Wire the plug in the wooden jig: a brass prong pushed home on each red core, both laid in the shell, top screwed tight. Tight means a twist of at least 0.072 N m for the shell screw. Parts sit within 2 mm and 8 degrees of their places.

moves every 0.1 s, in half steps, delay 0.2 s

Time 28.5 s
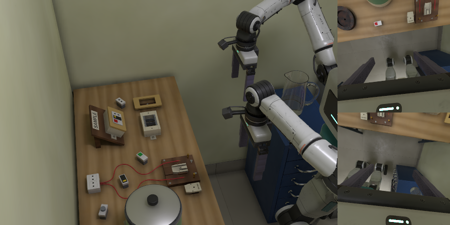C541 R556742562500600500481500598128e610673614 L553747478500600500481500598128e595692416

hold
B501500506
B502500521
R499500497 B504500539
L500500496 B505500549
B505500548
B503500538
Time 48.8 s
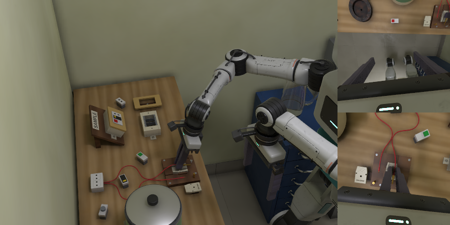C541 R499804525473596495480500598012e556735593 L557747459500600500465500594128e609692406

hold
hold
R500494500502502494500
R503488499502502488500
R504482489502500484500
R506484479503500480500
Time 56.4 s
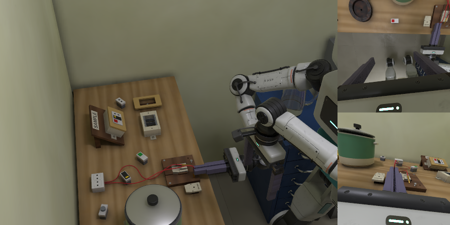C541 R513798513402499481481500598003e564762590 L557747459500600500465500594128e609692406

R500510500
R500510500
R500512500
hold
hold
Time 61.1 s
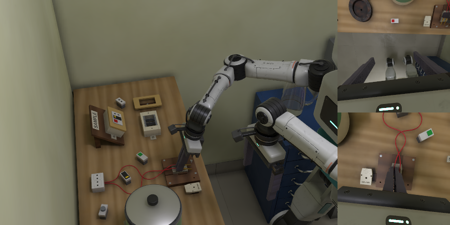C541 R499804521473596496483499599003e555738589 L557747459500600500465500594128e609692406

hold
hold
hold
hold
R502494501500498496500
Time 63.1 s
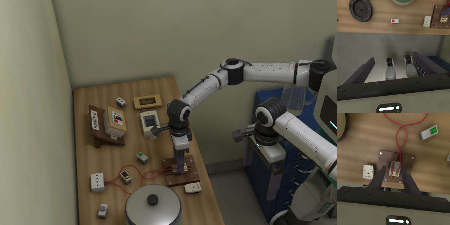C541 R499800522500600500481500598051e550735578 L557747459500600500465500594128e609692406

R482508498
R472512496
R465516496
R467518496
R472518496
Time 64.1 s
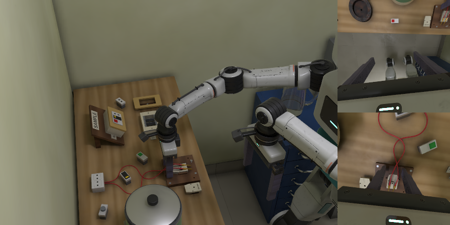C541 R489806521500600500481500598051e548737567 L557747459500600500465500594128e609692406

R499500502500500500460
R500500500500500500460
R500500500500500500474
hold
hold
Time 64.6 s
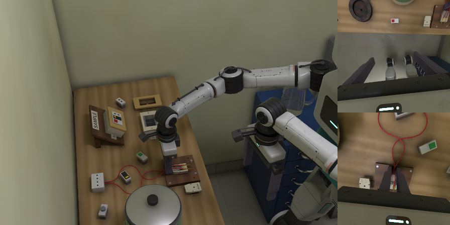C541 R489806521500600500481500598011e548737567 L557747459500600500465500594128e609692406

R503500499
R504500500
R506500502500500500540
R506500502500500500540
R502500501500500500540
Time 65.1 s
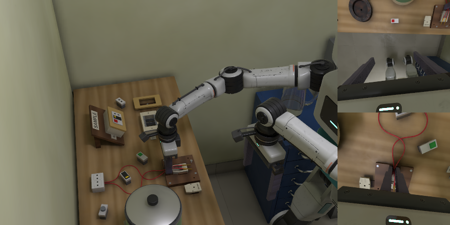C541 R490806521500600500481500598011e548737568 L557747459500600500465500594128e609692406

R500500500500500500540
R501500498500500500540
R501500498500500500524
R500500500
hold
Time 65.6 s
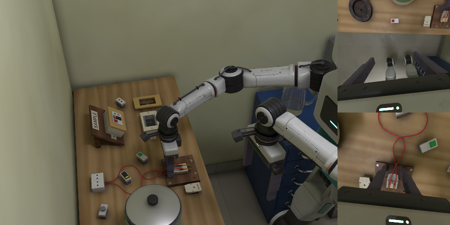C541 R490806521500600500481500598052e548737569 L557747459500600500465500594128e609692406

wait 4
R502490501
R505478498
R517472489
R530474477
R545484459e500494504
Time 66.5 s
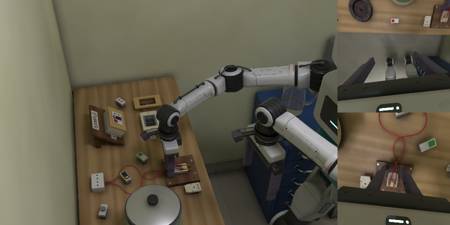C541 R492802520500600500481500598052e548736570 L557747459500600500465500594128e609692406

R559496443e499496497
R566508437
R565514441
R553514454
R537510469
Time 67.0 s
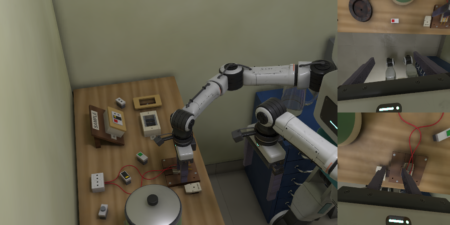C541 R506801507499600500481499598052e548736569 L557747459500600500465500594128e609692406

R519506484
hold
hold
R500500500
R500502500
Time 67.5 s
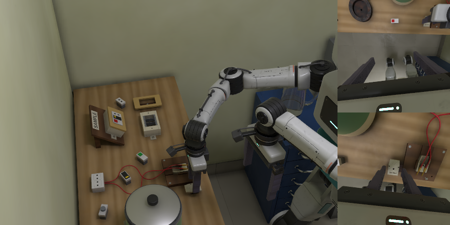C541 R513803501500600500481500598052e548737567 L557747459500600500465500594128e609692406

R500506500
R500510500
R500514500
R500516500
R500516500
R500512500
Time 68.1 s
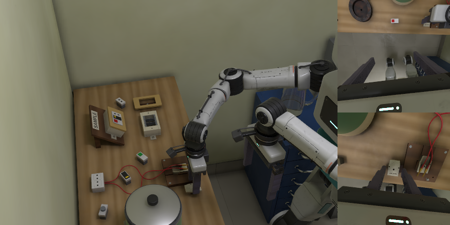C541 R513806501500600500481500598052e549739567 L557747459500600500465500594128e609692406

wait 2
R500500500500500500460
R500500500500500500460
R500500500500500500460
hold
R500500500500500500460
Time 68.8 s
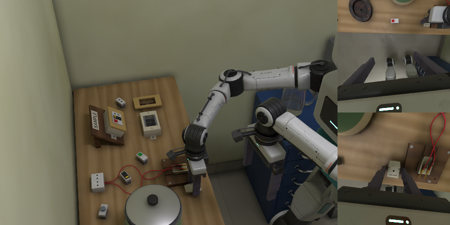C541 R513808501500600500481500598051e549740567 L557747459500600500465500594128e609692406

hold
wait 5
R500492500
R499484502
R493476512
R486474527
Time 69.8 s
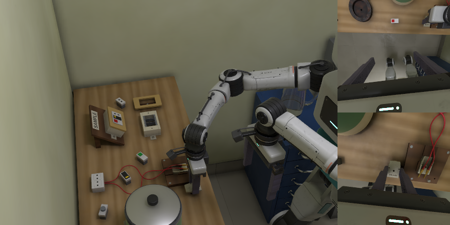C541 R513805502500600500481500598037e549739567 L557747459500600500465500594128e609692406

R479478539
R476484549
R474490554e507490534
R471496555e508490535
R471502555e508494531
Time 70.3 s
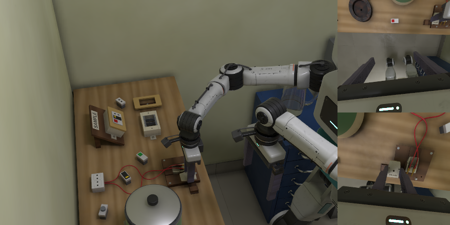C541 R507801512500600500481500598037e549736575 L557747459500600500465500594128e609692406

R475502550e507498526
R483502534e505498517
R491504518
R496502505
hold
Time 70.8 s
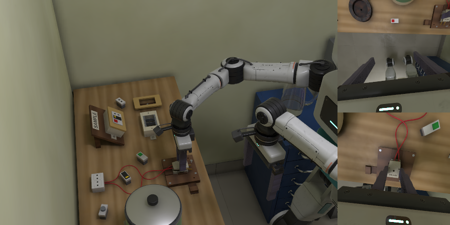C541 R501801524500600500481500598037e551735580 L557747459500600500465500594128e609692406

R500500500
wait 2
R500504500
R500508500
R500512500
R500514500
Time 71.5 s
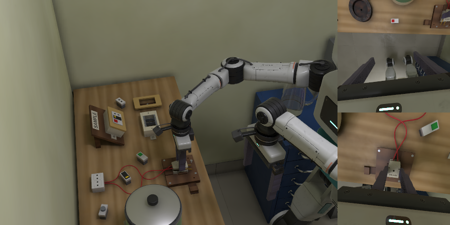C541 R501803524500600500481500598037e551736580 L557747459500600500465500594128e609692406

R500512500
R503510499
R501508498
R500506500
hold
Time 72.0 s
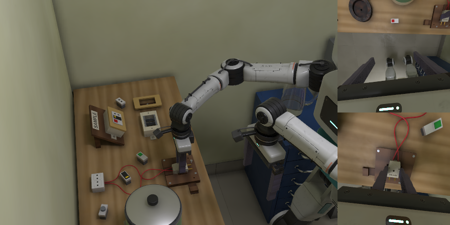C541 R501805524500600500481500598037e551737580 L557747459500600500465500594128e609692406

hold
hold
hold
R500502500
R500502500500500500510
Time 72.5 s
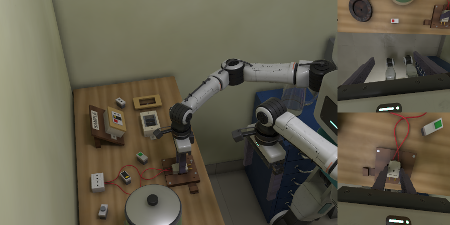C541 R501805524500600500481500598037e551737580 L557747459500600500465500594128e609692406

R500500500500500500509
hold
hold
hold
hold
hold
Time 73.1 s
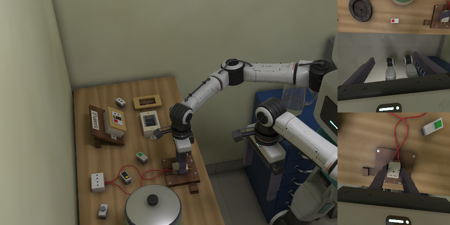C541 R501805524500600500481500598046e551737580 L557747459500600500465500594128e609692406

R500496500
R500490500500498500500
R503482503500490500500
R506482507500478500500
R513488511500454500500
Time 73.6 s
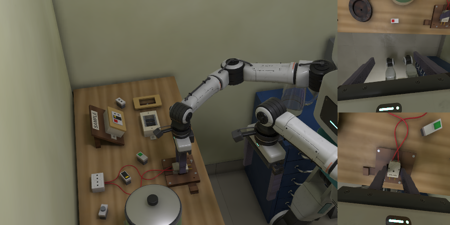C541 R502802524500600500475500597046e551736581 L557747459500600500465500594128e609692406

R521494518500432500469
R524498522500422500500
R523500524500418500500e512492532
R524500522501416498500e512490530
R524500522501418498500e513496528
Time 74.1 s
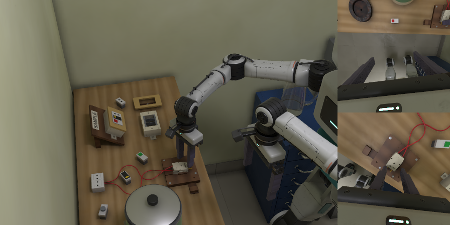C541 R507801529499600500425500566022e554735588 L557747459500600500465500594128e609692406

R521504518500432500500e511498523
R514508514500450500500
R506510507500472500500
R501510503
R500506500
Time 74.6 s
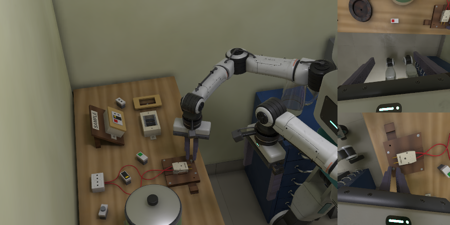C541 R512803533500600500401500516015e556734594 L557747459500600500465500594128e609692406

hold
hold
hold
R500504500
R500508500
R502512501
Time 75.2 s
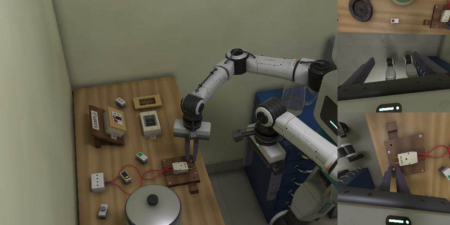C541 R512804533500600500401500516015e556735594 L557747459500600500465500594128e609692406

R502516501
R500514500
R500510500
R500506500
hold
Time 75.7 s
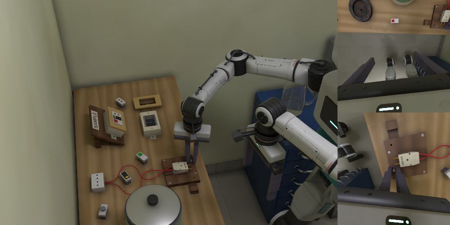C541 R512807533500600500401500516015e557736594 L557747459500600500465500594128e609692406

hold
R500498500500500500485
hold
hold
hold
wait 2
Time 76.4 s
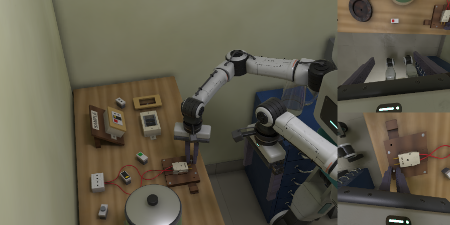C541 R512807533500600500401500516008e557736594 L557747459500600500465500594128e609692406

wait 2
R500494500
R500488500500496500500
R499482497500482500500
R497480497500464500500
R494482493500442500500
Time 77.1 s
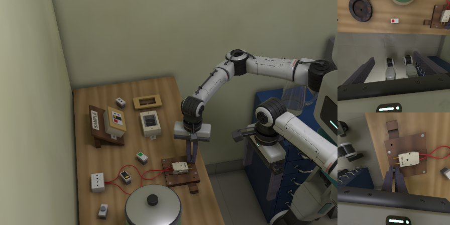C541 R512804533500600500400500506008e557735594 L557747459500600500465500594128e609692406

R492484493500424500500
R490484492500416500500
R490486492500414500500e493490489
R488490491502414501500e492486486
R489492490499416502500
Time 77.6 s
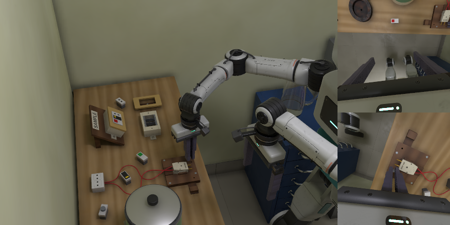C541 R509800531500600500423500437008e555734591 L557747459500600500465500594128e609692406

R487496489500416500500
R485498488500414500500
R486498486500414500500
R486500486499414502500
R486500486499414502500
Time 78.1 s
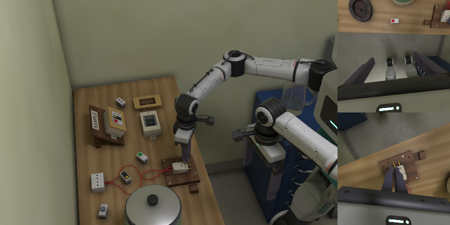C541 R506799528501600500485500401008e553733586 L557747459500600500465500594128e609692406

R485500488500416500500e491492479
R487500489500418500500e492488482
R489500490500424500500
R490502492499446502500
R496504494499470502500
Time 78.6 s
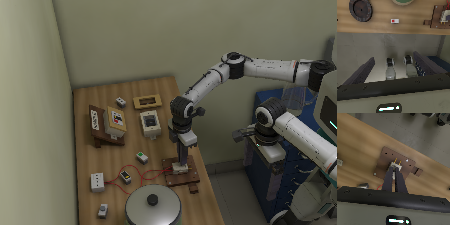C541 R502799524500600500560500420008e551731582 L557747459500600500465500594128e609692406

R498502499500488500500
hold
R500500500
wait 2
R500504500
R500508500
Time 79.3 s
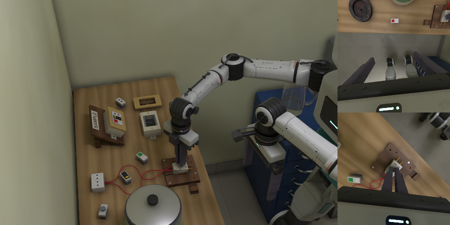C541 R502800524500600500570500429008e551732581 L557747459500600500465500594128e609692406

R498510499
R498512499
R500512500
R500512500
R500510500
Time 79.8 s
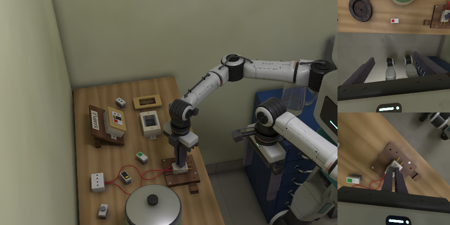C541 R501802524500600500570500428008e551733580 L557747459500600500465500594128e609692406

R500508500
hold
hold
hold
hold
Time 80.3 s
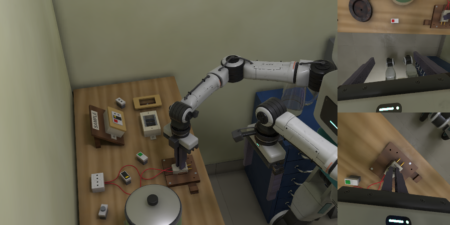C541 R501804524500600500570500428008e551734580 L557747459500600500465500594128e609692406

hold
R500500500500546500500
R500500500500592500500
R500502500500606500500
R500502500500608500500e500500500
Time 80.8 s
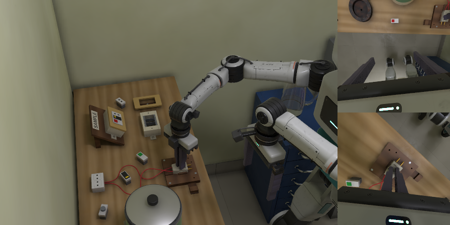C541 R501804524500600500541500409008e551734580 L557747459500600500465500594128e609692406

R500502500500608500500
R500502500500608500500
R500502500500608500500
R501502498500608500500e500500500
R501502498500610500500
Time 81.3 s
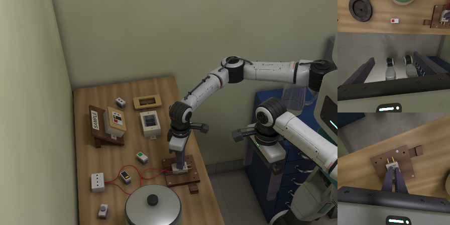C541 R501804524500600500452500412008e551735580 L557747459500600500465500594128e609692406

R501502498500610500500
R501502498498608499500
R501502498498608499500e500500500
R501502498500608500500
R501502498500608500500
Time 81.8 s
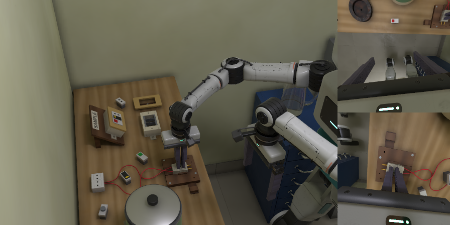C541 R501804524500600500400500508008e551736580 L557747459500600500465500594128e609692406

R501502498500610500500
R501502498500610500500
R501502498500608500500e500498500
R500502500498608499500
R500502500498608499500
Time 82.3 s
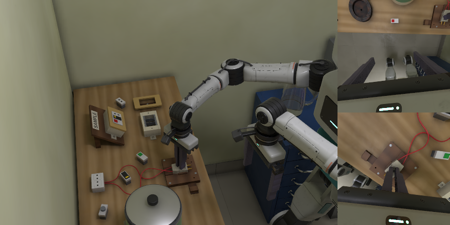C541 R501804524500600501457499590008e551737580 L557747459500600500465500594128e609692406

R500502500500610500500
R501502498500610500500
R500502500500608500500e502504501
R500502500500608500500
R500502500500610500500
